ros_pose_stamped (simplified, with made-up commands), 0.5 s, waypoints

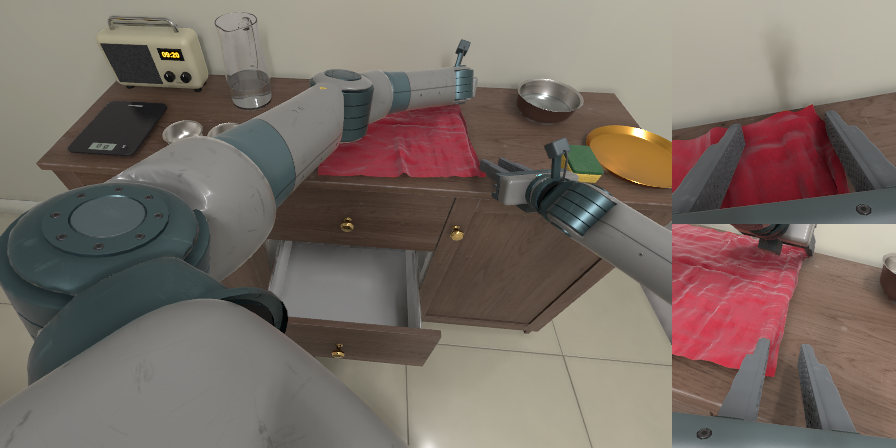R 738 255 841, 52 73 -43, 82 -58 0, 30. L 947 553 818, 68 54 -50, 63 -77 3, 82. Camera 106 58 1341, 41 47 -78, 75 -66 0
right_pose: {position: {x: 0.7385, y: 0.2548, z: 0.8408}, orientation: {x: -0.752, y: -0.389, z: -0.473, w: 0.243}}
right_gripper: {position: 0.0298}
left_pose: {position: {x: 0.9474, y: 0.5535, z: 0.8185}, orientation: {x: -0.812, y: -0.298, z: -0.477, w: 0.158}}
left_gripper: {position: 0.0822}

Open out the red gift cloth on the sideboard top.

right_pose: {position: {x: 0.7389, y: 0.2551, z: 0.8404}, orientation: {x: -0.752, y: -0.389, z: -0.473, w: 0.243}}
left_pose: {position: {x: 0.9607, y: 0.5317, z: 0.8397}, orientation: {x: -0.815, y: -0.292, z: -0.472, w: 0.167}}
left_gripper: {position: 0.0501}
